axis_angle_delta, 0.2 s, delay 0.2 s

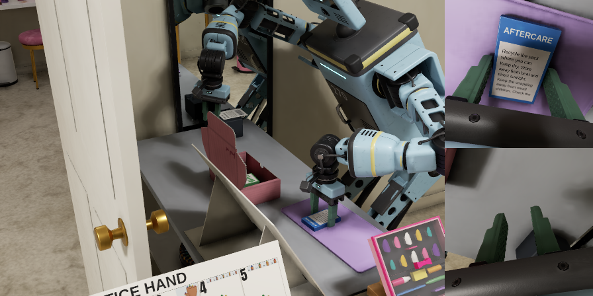R 559 -114 164, 2 -14 -99, 79 -61 10, 29. L 387 361 20, 0 0 -100, 21 -98 0, 61. Base. Camera 1030 1490 875, -27 -85 -44, -95 32 -3

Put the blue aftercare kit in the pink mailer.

right position: 0.0 0.0 0.0
left position: 0.0 0.0 1.1; rotation: -0.13 -0.98 -0.13 0.1; gripper: 4.8
base: 0.0 0.0 0.0
